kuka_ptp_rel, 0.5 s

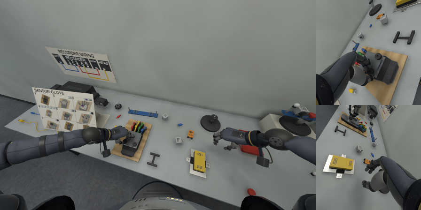R joints 61 97 -93 127 92 -28 -31, 340 -329 143, 0 0 -100, 64 77 -1, 30, tips 15 24 125, 24 70 125, 7 70 125, -10 40 66, -21 39 60. L joints 51 68 -90 122 44 -31 18, 396 199 70, 3 0 -100, -63 77 -2, 18, tips 15 -29 124, 23 -62 126, 6 -62 126, -10 -42 56, -22 -41 51. Torso joints 798. Base. Head 0 48. Camera 129 0 688, 67 0 -74, 0 -100 0

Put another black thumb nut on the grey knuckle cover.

R: PTP_REL {A1 -0.11, A2 -0.07, A3 -0.12, A4 -0.02, A5 -0.23, A6 0.21, A7 0.10}
R: GRIP(30.4)
L: PTP_REL {A1 14.37, A2 -2.08, A3 -13.24, A4 -6.65, A5 36.86, A6 3.81, A7 -45.61}
L: GRIP(2.9)
L: SET_thumb({thumb_x -0.1, thumb_y 1.1, thumb_z 0.4})
SET_torso({t1 1.2})
